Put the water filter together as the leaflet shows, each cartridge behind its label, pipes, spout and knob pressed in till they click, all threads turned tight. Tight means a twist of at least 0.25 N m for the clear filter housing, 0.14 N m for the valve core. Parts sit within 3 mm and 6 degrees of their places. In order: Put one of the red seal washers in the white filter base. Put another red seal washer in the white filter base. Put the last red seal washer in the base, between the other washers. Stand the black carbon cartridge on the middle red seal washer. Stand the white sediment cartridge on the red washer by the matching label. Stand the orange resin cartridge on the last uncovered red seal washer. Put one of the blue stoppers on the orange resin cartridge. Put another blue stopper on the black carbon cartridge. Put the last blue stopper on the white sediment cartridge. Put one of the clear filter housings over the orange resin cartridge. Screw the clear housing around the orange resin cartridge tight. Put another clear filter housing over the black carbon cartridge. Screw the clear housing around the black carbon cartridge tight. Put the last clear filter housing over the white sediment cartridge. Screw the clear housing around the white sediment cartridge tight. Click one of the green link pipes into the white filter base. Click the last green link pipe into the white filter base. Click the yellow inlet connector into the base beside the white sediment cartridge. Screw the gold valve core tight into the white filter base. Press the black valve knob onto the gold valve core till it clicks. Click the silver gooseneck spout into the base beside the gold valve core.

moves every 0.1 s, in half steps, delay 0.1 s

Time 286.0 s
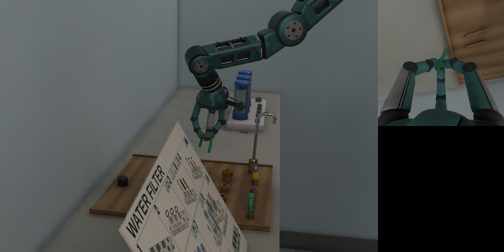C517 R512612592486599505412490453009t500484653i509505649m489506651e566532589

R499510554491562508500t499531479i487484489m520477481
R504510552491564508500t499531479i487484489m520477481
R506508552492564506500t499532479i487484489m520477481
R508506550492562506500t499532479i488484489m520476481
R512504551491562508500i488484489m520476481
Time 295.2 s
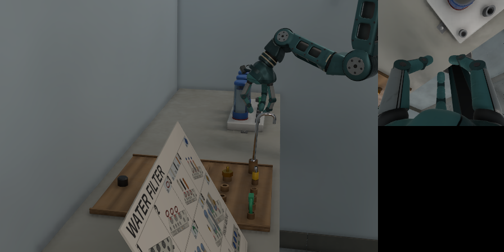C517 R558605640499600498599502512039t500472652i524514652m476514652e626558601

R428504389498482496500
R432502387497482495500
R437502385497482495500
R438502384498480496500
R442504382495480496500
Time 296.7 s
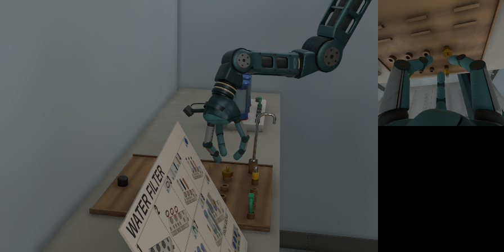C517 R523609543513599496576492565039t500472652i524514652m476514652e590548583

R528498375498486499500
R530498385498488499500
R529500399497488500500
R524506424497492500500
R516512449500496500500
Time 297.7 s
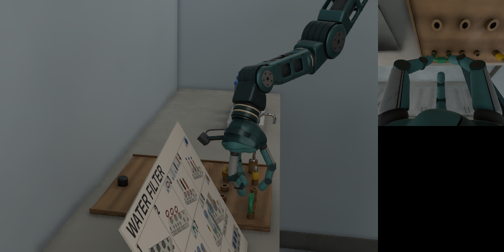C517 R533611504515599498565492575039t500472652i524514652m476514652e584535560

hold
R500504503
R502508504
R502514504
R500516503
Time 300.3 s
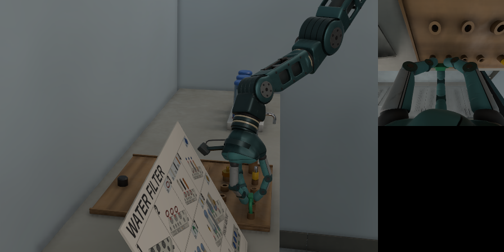C517 R533617504515599497565492575015t500484652i513507652m486508652e582533559

Rt500509496
Rm515492492
Rt500506497i489494494m514492493
hold
Ri488494494
Ri488494494m515492492
R500494500
R500490500i488495493
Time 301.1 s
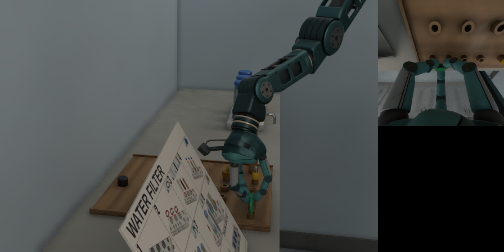C517 R533617504515599497565492575012t500487651i511506652m485508652e582533559

R500488500i488495493
R500488500i488495493
R500488500i488495494
R500490500i488496494
R500492500i488496494
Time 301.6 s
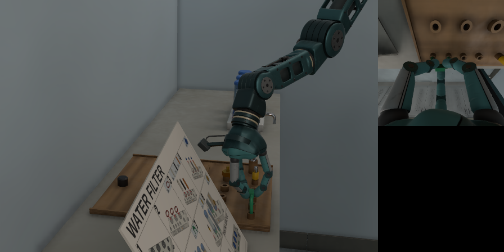C517 R533615504515599497565492575012t500487650i511506651m485508652e583534560

Ri488496494
Ri488496494
Ri488496494
Ri488497494
Ri488497494
Rt499512494i479491487m525486483
Rt499520488i470486477m533481473
Rt499519488i470486476m534481472
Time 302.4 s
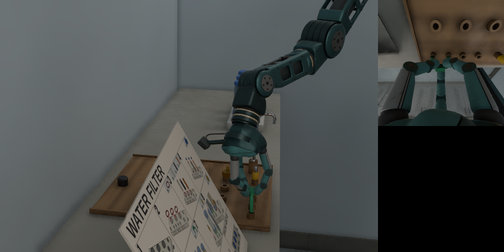C517 R533614504515599497565492575011t500488650i511506651m485508652e583535560

Rt499516490i471487477m535480471
Rt499509495i478492486m528485481
Rt499505497i480494488m526486483
Rt499505497i480495488m527486482
R499494504499498502500t499506497i479495488m530484479
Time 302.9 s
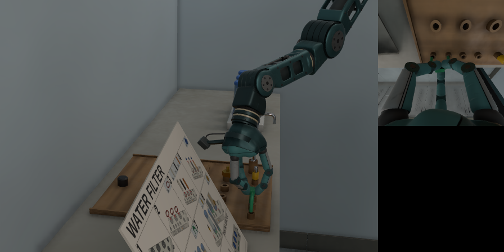C517 R533614504515599497565492575007t500492648i509505650m485509652e583535560

R497484513499494502500t499506498i479495488m530484479
R493478533499486504500t499506497i479495487m530484478
R485474555499476507500t499506497i479496488m531484478
R482474581498466509500t499507496i477495486m532483476
R476474602498456512500t499509494i474493483m535481472
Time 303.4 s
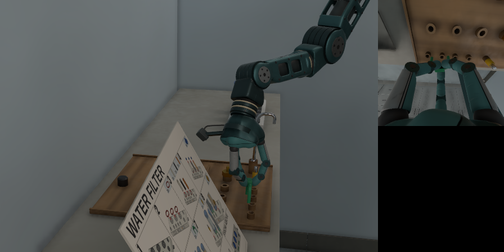C517 R531609511512599498557495582008t500491649i509505650m485509652e586540567

R477478616499450514500t499512493i472492480m537480468
R477480621500446516500t499512493i471491479m537480469
R481484624503446515500t499512493i471491479m536481471
R485486625506446515500t499511494i471492480m536481471
R494492627507446516500t499511494i471492480m536481471
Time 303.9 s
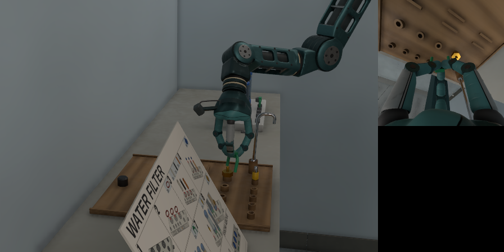C517 R525603541499600499516501599007t500492648i508505650m485509652e590548584

R501498628510446516500t498511494i471493480m536481470
R512506627513446519500t498510494i471493480m536481470
R523514623517446520500t498510494i471493480m536481470
R535522617522446521500t498510494i471493480m537481469
R545528612525446520500t498510494i471494480m537481469
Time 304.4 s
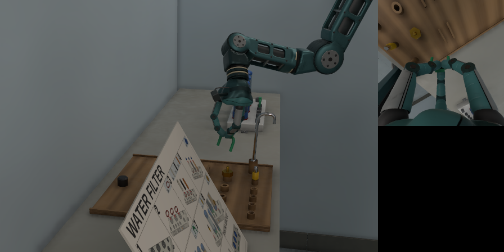C517 R526603575480598503467490594007t500492648i508505650m485509652e597553596

R553534606527446520500t498509494i471494480m537481469
R558534602530448520500t498509495i471494481m537481469
R566532602534448518500t498509495i471495481m537481469
R572528604535450514500t498509496i471495481m537481469
R575518604535450508500t498508496i471495481m537481469
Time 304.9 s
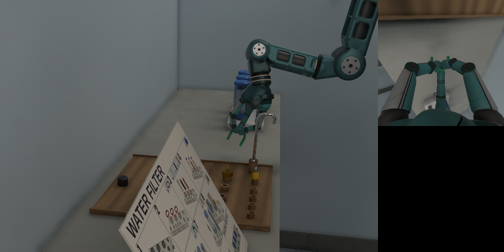C517 R540611603459590510432462562007t500492648i508505650m485509652e617558600

R578508603534452502500t498508495i471495481m537481468
R577500605532454496500t498508495i471496481m537481468
R573492607529454490500t498508495i471496481m537481468
R566484609527452483500t498508496i471496481m537481468
R560480612525450479500t498507496i471496481m537481468
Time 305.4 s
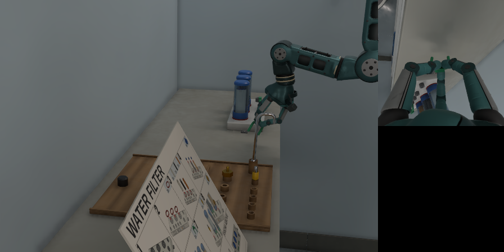C517 R560612630451586513415450515007t500492648i508505650m485509652e632558597

R547476616525450476500t498507496i471497481m538481467
R531476616522448474500t498507496i471497481m538481467
R514478615519446471500t498507497i471497482m538481468
R499482611517446470500t498507497i471497482m538481467
R486486602513448472500t498507497i471497482m538481467
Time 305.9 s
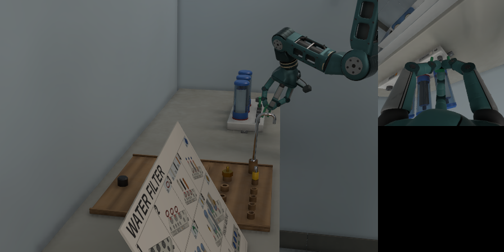C517 R572606659465593508411469465007t500492649i508505650m485509652e623558604

R479492592510452475500t498507496i471497482m538481467
R479500573508460481500t498507496i471497482m538481466
R481508552504472485500t497506496i471497482m538482466
R487512531504484493500t497506496i471497482m538482466
R494510513503494497500t498504498i475498485m536483471
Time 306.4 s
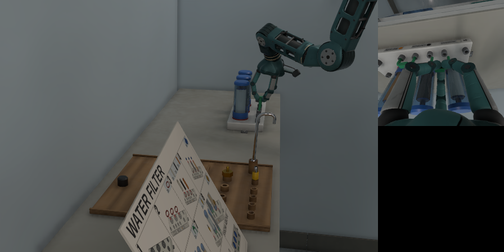C517 R568606680482598503428489431007t500492649i508505650m485509652e610555618

R499506502t498502500i480500490m530486479
Rt498502500i480499490m530486479
Rt498502499i479499489m531486477
Rt498503498i479499489m533484474
Rt498503498i479499489m533484474
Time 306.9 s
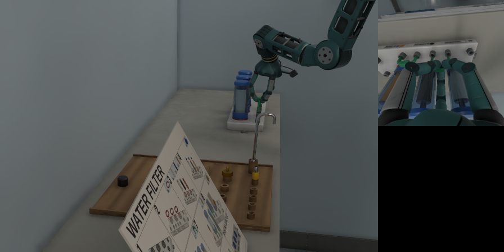C517 R567607682483598504430491429008t500491649i509505650m485509652e610554619

R500502500503500497500t498503499i479499489m533485475
R500502497504500493500t498503499i479499489m532485476
R500504497504500493500t498503499i479499489m532485476
R500508497502500494500t498503499i479499489m532485476
R500512500t498503498i479499489m533485475
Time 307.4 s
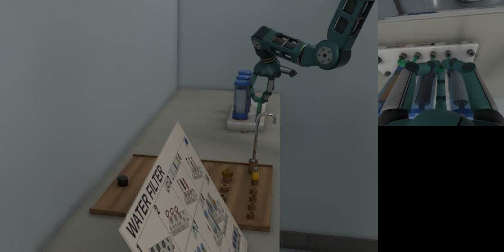C517 R567608681487599506430495429008t500491649i509505650m485509652e609554619

R500512500t498503498i479499489m533485475
R500514500t498503499i479499489m532485476
R500514500t498503499i479499489m532485476
R500510500t498503499i479499489m533485475
R500506500t498503498i479499489m533485475
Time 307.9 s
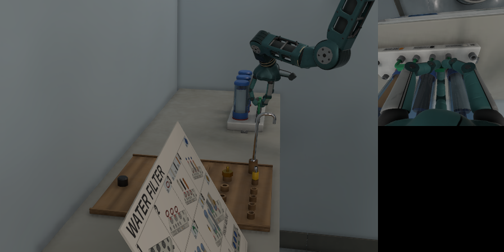C517 R567611681488599506430496429008t500491649i509505650m485509652e609554619

Rt498503499i479499489m532485476
Rt498503499i479499489m532485476
R500500500t498503499i479499489m533485476
Rt498503498i479499489m533485475
Rt498503498i479499489m533485475
R500502500t498507496i474495484m540480464
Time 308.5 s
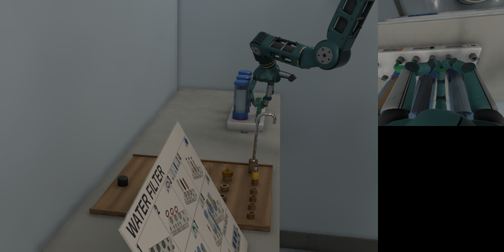C517 R567612681488599506429496429008t500491649i509505650m485509652e609554619

R500508500t498508496i473495483m541480462
R500514500t498508496i472495483m541480461
R500518500t498509495i471494481m540480463
R500524500t498512493i468492477m541480462
R500530500t498515491i465490473m543479458
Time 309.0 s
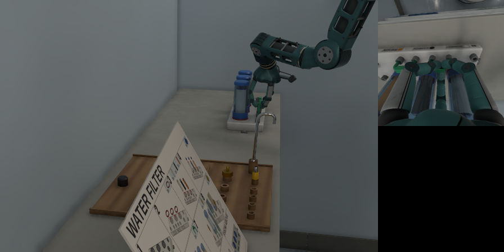C517 R567613682487599507430496429006t500492648i508505649m485509651e608554619

R500532500t500523483i466481468m540477464
R500532500497502497500
hold
Rt500521485
hold
hold
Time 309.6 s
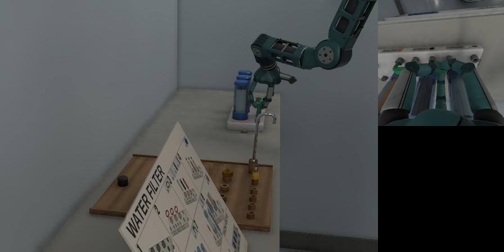C517 R568613682486599507429496429004t500494646i507504648m485509651e609554619

R498522499
R498516499t500516489i474485479m533481476
R498508499t500506497i490494494m513493494
R498500499t500499500i500500501m501500500
R497498500i501500500m500500499
R497498500t500499499i501501499m500500499
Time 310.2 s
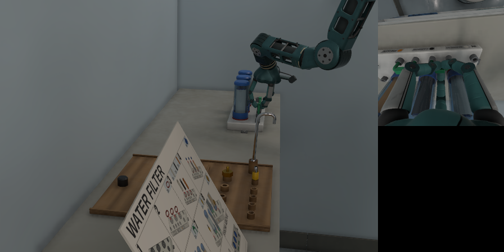C517 R568613681487599506429495430007t500493647i508504649m483510652e609554619

R497498500t500498500i501501499m500500499
Rt500498500
hold
Rt500499499i500500499
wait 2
R500488500
